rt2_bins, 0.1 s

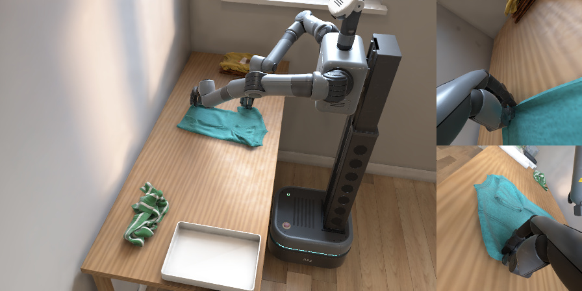R 423 -128 18, 0 1 -100, 32 95 1, 0, tips 17 42 121, 24 56 124, 6 54 124, -13 51 121. L 694 -92 18, 32 0 -95, -29 95 -10, 0, tips 16 -45 121, 24 -57 124, 6 -51 122, -13 -51 121. Base. Camera 292 1527 1208, 13 -74 -66, -98 -18 1

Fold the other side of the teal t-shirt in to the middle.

0 128 128 131 127 128 129 255 128 128 128 128 128 128 128 128 128 128 128 128 128 128 129 126 129 128 255 128 128 128 128 128 128 128 128 128 128 128 128 128 128 128
